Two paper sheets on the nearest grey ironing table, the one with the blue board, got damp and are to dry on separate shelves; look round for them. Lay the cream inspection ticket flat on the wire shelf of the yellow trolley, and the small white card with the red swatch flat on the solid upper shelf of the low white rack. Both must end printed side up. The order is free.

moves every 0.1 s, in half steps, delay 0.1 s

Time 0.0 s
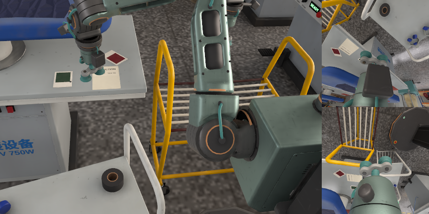C543 R560632480497600500555501417040e623563437 L457638429500600505430503429040e526562426

hold
R504498501502500501500 L496506510503498503500
R510494504505500504500 L490518526506498508500
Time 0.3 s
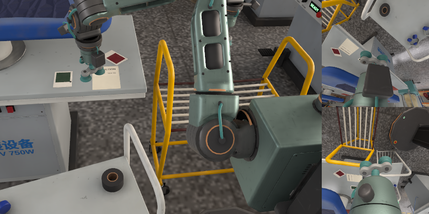C543 R560632480497600500555502417040e623563437 L457638430500600505430503429040e526562426

R519492506509500508500 L489532546508496512500
R526490510511502509500 L489544562512494513500
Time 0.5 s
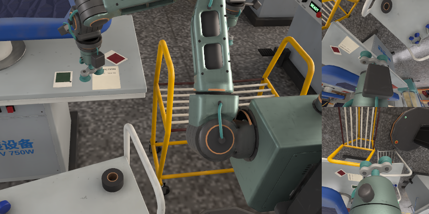C543 R561631481495600502555505417040e625562437 L456641433496600507430503428040e526563427

R535488512512502508500 L490552573515492516500
R538484512513502509500 L490558579517490514500
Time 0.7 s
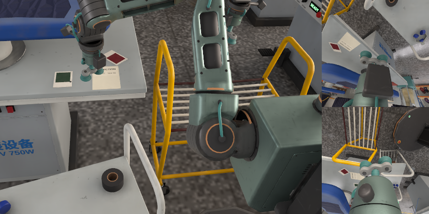C543 R564630482492599506554510417040e630560438 L454646440491599512432503426040e527566430

R542480513515504510500 L493564584515488510500
R547480517513504509500 L495566585515488507500
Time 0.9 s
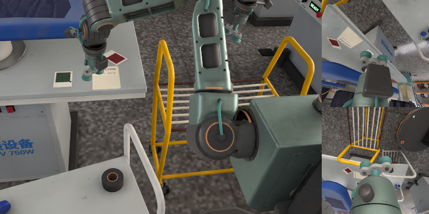C543 R570627484487598513553518417040e640557437 L453654451485597518436504423040e528572436

R548480518512504505500 L497566585513488503500
R545482515510504504500 L497564585511488499500
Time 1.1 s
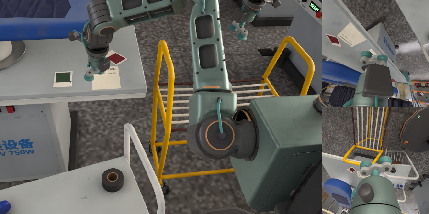C543 R574626485485597517551522417040e643556437 L453660458483596521438506421040e527574438

R541482514507502504500 L497564585507486495500
R541482514506502502500 L499566587504488493500
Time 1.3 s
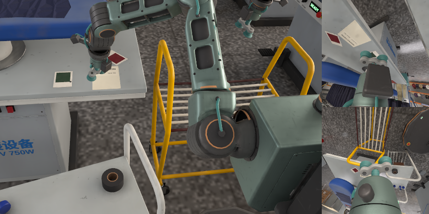C543 R578624487484597521550526417040e648554436 L452667468483596523442509419040e526579441

R538484514504502501500 L503564585501488490500
R535486512504502501500 L504560581499490489500
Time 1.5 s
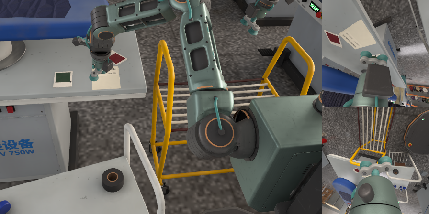C543 R584622489483596523549529418040e654553435 L453676479486596522447512416040e520587445

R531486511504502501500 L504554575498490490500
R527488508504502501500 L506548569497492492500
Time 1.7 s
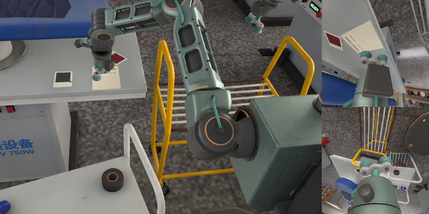C543 R586620490483595524548530418040e656553434 L453680485488597521450513414040e518589446

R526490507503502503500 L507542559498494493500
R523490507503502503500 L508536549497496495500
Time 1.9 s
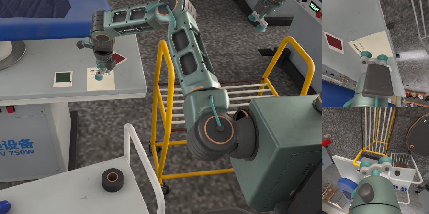C543 R589619491482595526548531418040e658552434 L453685493491598519453513413040e514595447

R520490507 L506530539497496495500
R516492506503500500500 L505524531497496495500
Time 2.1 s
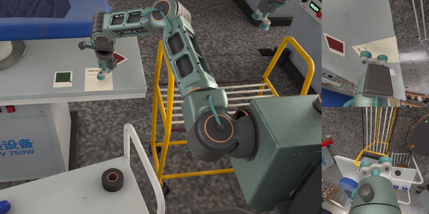C543 R592618491481594527547533418040e661552433 L454689498493598518454512412040e511599448

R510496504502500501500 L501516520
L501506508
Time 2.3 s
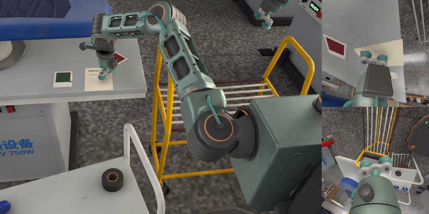C543 R593617492481594528547534418040e662552432 L455692501494598516456512411040e508602448

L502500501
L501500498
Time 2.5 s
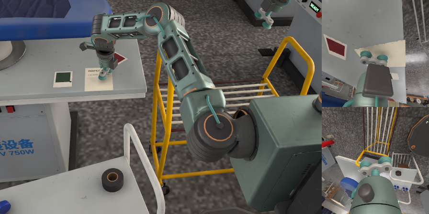C543 R594617492481594528546534418040e663552433 L455692501494598516456512411040e507603449

hold
L493498496
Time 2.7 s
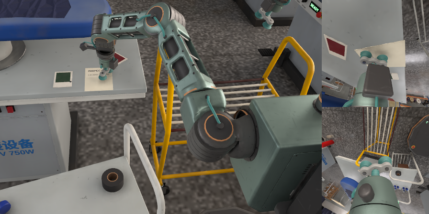C543 R594617492481594528546534418040e663552433 L455692501494598517456512411040e507603449

L480492493503498503500
L472490489
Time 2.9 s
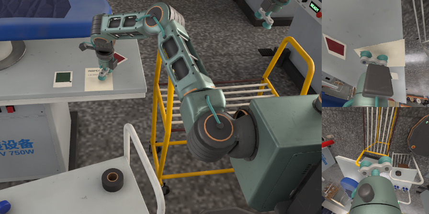C543 R593617492481594528546534418040e663552432 L454692501494598517456512411040e507603449

L472490489502498501500
L478498492498496499500
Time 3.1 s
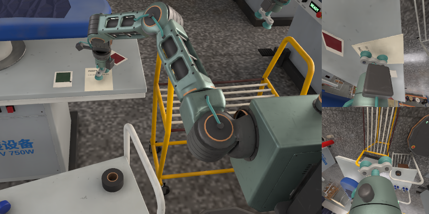C543 R593617492481594528546534418040e663552433 L450690499493598518457513411040e505603447

L485510495497496497500
L493512496
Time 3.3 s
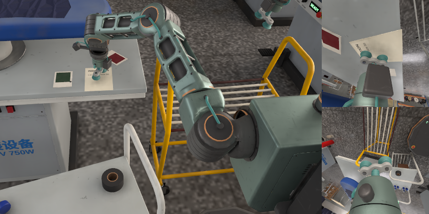C543 R593617492481594528546534418040e663552433 L448691499493598517459512410040e503604447

hold
hold
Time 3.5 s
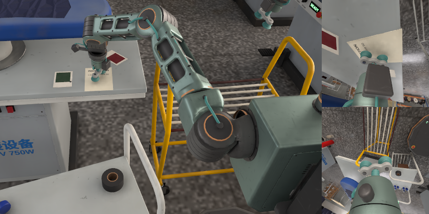C543 R593617492481594528547534418040e663552432 L448692498494598516459512410040e502604447

L500500500
hold
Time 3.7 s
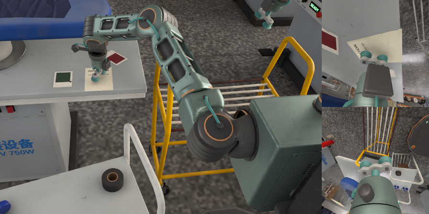C543 R594617492481594528546534418040e663552432 L448692498494598516459512410040e502604447

L500502500
L501506498
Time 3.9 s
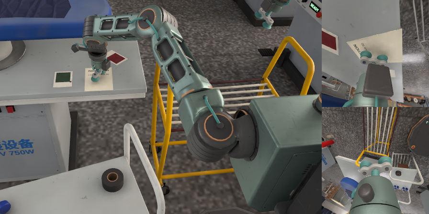C543 R593617492481594528546534418040e663552432 L448692498494598516459512410040e502605447

L501508498
L501510498498500499500
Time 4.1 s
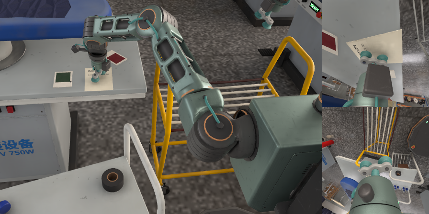C543 R593617492481594528547534418040e663552432 L448693498494598516459512410040e502605447

L498510499
L498510499
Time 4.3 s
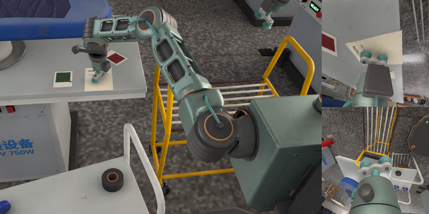C543 R594617492481594528546534418040e663552432 L448694498494599516459512410040e502606447

L500510500
L502512501
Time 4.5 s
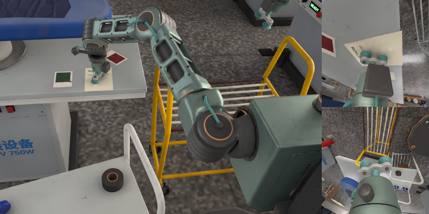C543 R593617492481594528547534418040e663552432 L448695498494599516459512410040e501606447

L500512500
L498512499
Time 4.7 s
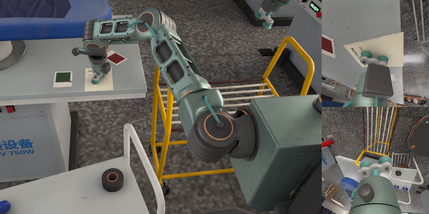C543 R594617492481594528546534418040e663552432 L448696498494599516459512410040e501607447

L498510499
L501512498
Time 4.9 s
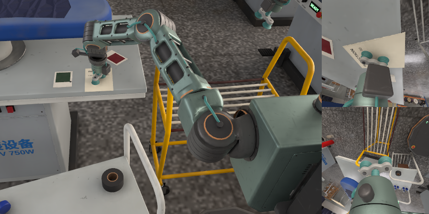C543 R593617492481594528546534418040e663552432 L448698498494599516459512410040e501608447

L501514498
L500500500
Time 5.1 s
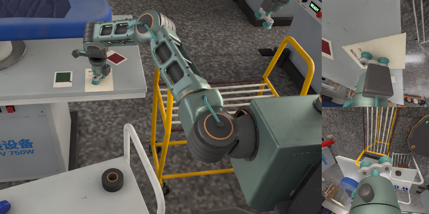C543 R594617492481594528546534418040e663552433 L448699498494599516459512410040e501609448

hold
hold
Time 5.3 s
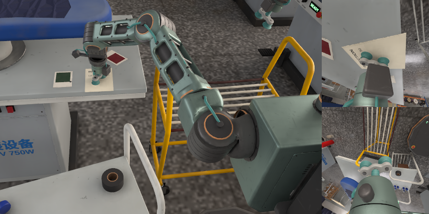C543 R594617492481594528546534418040e663552433 L448698498494599516459512410040e501609448

L500502500
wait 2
L500506503
L499508504
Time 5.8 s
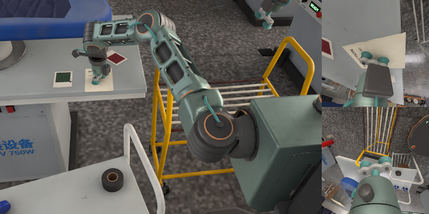C543 R594617492481594528546534418040e663552433 L448698498494599516459512410040e501609448

hold
hold
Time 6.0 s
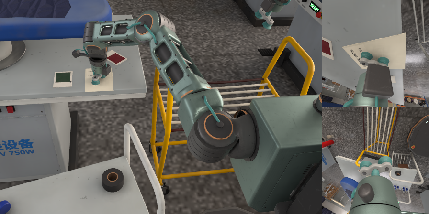C543 R594617492481594528546534418040e663552433 L448698498494599516459512410040e501609448

hold
L500504500500500500460
hold
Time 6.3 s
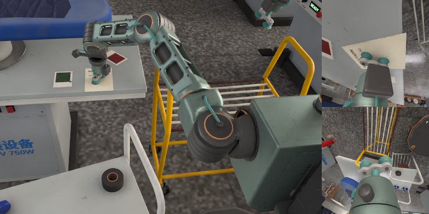C543 R594617492481594528546534418040e663552432 L447698498494599516459512410040e501609448

hold
hold
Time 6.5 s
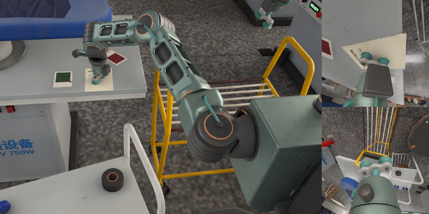C543 R594617492481594528546534418040e663552432 L447698498494599516459512410000e501609448

hold
hold
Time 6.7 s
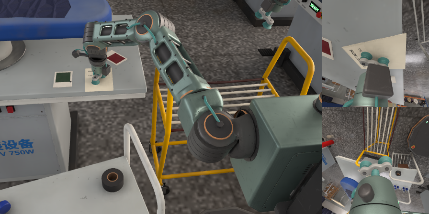C543 R594617492481594528546534418040e663552432 L447698498494599516459512410000e501609448

hold
hold
L516488503502500501500
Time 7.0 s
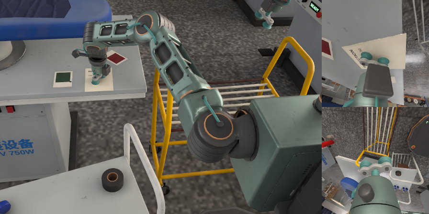C543 R594617492481594528546534418040e663552433 L447698498494599516459512410000e501609448

L533472508503500503500
L550454512502500504500
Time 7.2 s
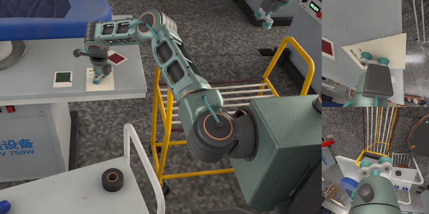C543 R593617492481594528547534418040e663552432 L450697499494598517459513410000e502608448

L562442514502502504500
L569436521503502503500
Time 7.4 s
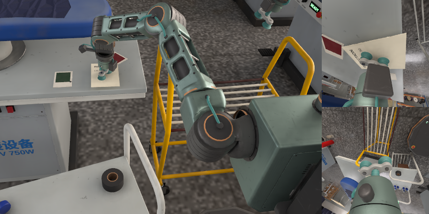C543 R593617492481594528547534418040e663552433 L455692500492598517458512410000e508604449

L576436526
L580436530503502500500
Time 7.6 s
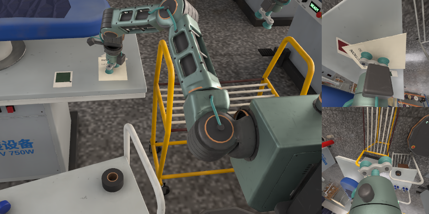C543 R594617492481594528546534418040e663552432 L463685503491598519458513410000e516598449

L582436531504502501500
L583438532504502498500
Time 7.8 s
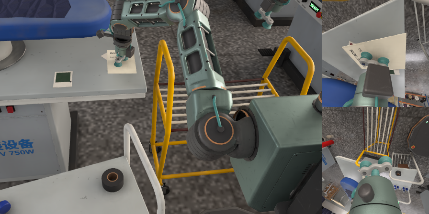C543 R593617492481594528547534418040e663552433 L472678506491598520457514411000e523593449

L585442537504502498500
L583448538505502497500
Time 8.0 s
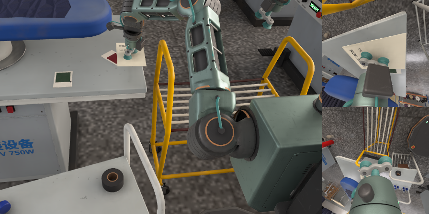C543 R594617492481594528546534418040e663552433 L483669511492597522456516412000e532587447

L586452541505504497500
L587458544504504495500
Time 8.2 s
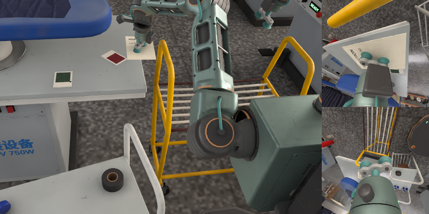C543 R593617492481594528547534418040e663552432 L490665514493597523456518412000e534586446

L588462545504502495500
L591472547504502493500
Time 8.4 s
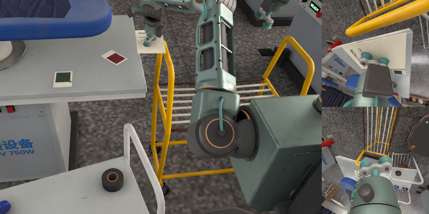C543 R594617492481594528546534418040e663552433 L500661519495597525455520413000e538584445

L593480549504504493500
L591492550504504493500
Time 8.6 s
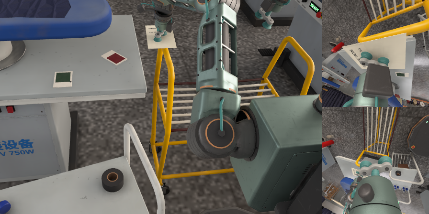C543 R594617492481594528546534418040e663552432 L510658524497597526455522413000e540583445

L593506552502504494500
L590524549502504494500
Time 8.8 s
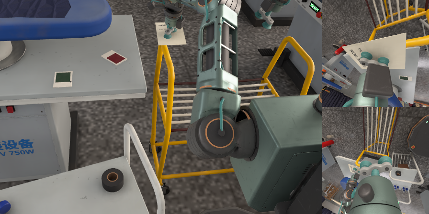C543 R594617492481594528546534418040e663552432 L520658530500596527454524414000e542585446

L584540547
L577560540503502497500
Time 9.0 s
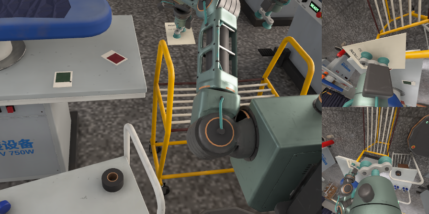C543 R594617492481594528546534418040e663552432 L532662536502596527453525415000e543592449

L566574534501502496500
L556586524500502497500
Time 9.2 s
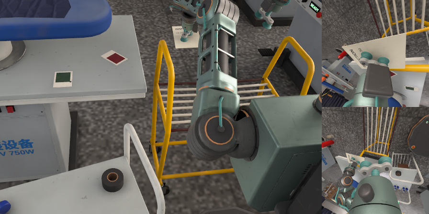C543 R594617492481594528546534418040e663552432 L538668539503596527453525415000e544595450

L548594515500502500500
L539600507499502502500
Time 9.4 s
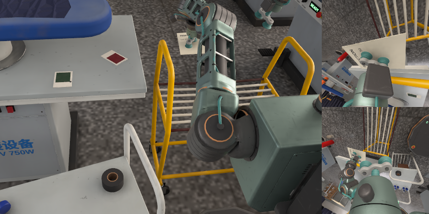C543 R593617492481594528546534418040e663552432 L543677542504596526453525415000e545603453

L531602501499502502500
L524604494497502503500
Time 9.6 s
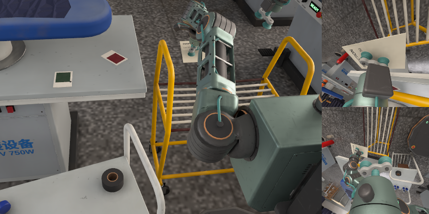C543 R594617492481594528546534418040e663552432 L548691542503597525452524416000e547615455

L519604487497502503500
L514604483497502503500
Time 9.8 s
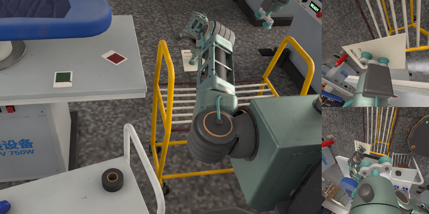C543 R593617492481594528546534418040e663552432 L550700541503597524451522416000e548618456

L513604479496502505500
L511600478496502505500
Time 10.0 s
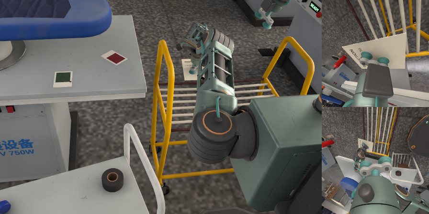C543 R594617492481594528546534418040e663552432 L551711539502597522450520416000e549626456

L508594475496500505500
L505584476496500505500
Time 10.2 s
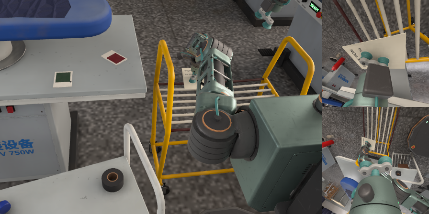C543 R594617492481594528546534418040e663552432 L552722537500598521449518416000e549633456

L503576476
L501564477497500503500
